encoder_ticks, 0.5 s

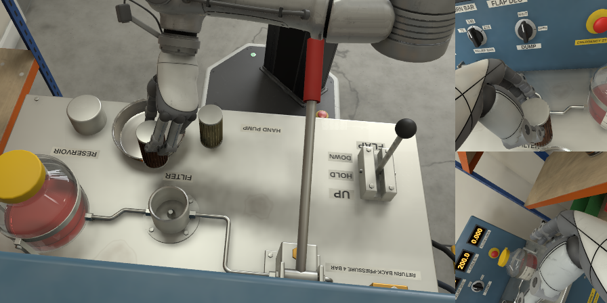R joints 38 56 -13 110 -99 43 -86, 621 -129 1077, 13 99 -6, 96 -14 -25, 104, tips 9 -10 133, 25 112 135, 7 113 135, -11 113 131. L joints 98 73 -85 110 -117 91 -46, 640 299 974, 41 -12 -90, -37 -93 -4, 35, tips 14 -24 134, 26 -75 136, 7 -74 135, -11 -47 60. Torso joints 577. Camera 805 689 1612, -33 -38 -86, -77 64 1
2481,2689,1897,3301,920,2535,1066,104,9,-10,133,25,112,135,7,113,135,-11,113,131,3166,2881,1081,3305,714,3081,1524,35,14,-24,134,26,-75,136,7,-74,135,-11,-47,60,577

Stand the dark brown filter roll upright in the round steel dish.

2481,2690,1898,3302,920,2535,1067,104,9,-10,133,25,112,135,7,113,135,-11,113,131,3189,2751,1086,3341,750,3202,1697,20,15,-38,131,25,-67,133,7,-67,133,-11,-46,60,577
